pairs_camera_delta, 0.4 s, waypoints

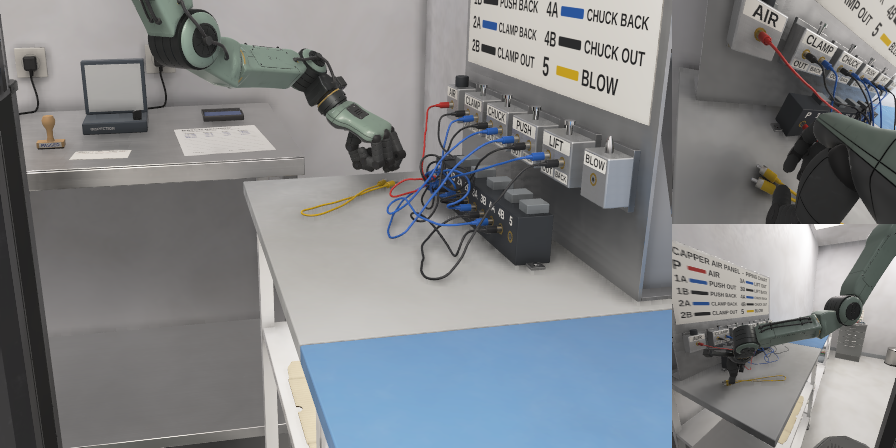R 90 -107 1721, 18 90 40, 82 9 -56, 9, tips 22 36 129, 23 76 131, 8 52 89, -14 49 79. Base. Camera 477, -1 -95 -32

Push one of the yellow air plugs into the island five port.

position x=+3 y=+21 z=+19 rotation rx=-1.4 ry=+0.7 rz=-3.1 grip=-1 thumb thumb_x=+0 thumb_y=+0 thumb_z=+0 index index_x=+0 index_y=+0 index_z=+0 middle middle_x=+0 middle_y=+0 middle_z=+0 ring ring_x=+0 ring_y=-1 ring_z=+0 | base forward=+0 left=+0 turn_left=+0.0
